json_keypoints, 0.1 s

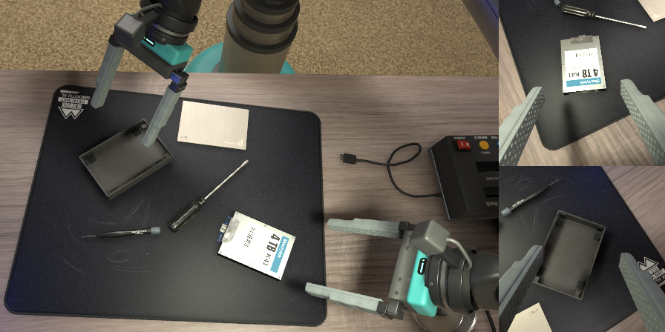R 429 52 95, 59 2 -81, 7 -100 2, 80. L 394 383 106, 21 -64 -74, -95 -30 -1, 80. Camera 584 301 632, -38 -13 -92, -63 76 16
{"right": {"points": [358.2, 49.3, 191.5, 425.3, 102.2, 93.5, 432.3, 2.4, 95.5]}, "left": {"points": [368.8, 460.1, 194.4, 346.3, 368.1, 105.4, 441.6, 398.1, 106.4]}}

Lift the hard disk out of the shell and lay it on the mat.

{"right": {"points": [357.1, 25.9, 224.3, 402.0, 89.1, 119.9, 428.5, -7.3, 120.8]}, "left": {"points": [368.5, 462.8, 216.9, 342.7, 379.5, 120.4, 438.0, 409.6, 120.8]}}
